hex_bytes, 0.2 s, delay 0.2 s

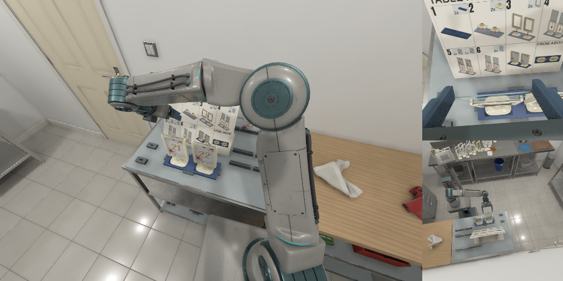R -178 396 480, 18 78 59, 95 0 -30, 100. Base. Camera 747, 0 75 66, 100 0 0

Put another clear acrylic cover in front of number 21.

6EC7FB9628008008001CC800800800
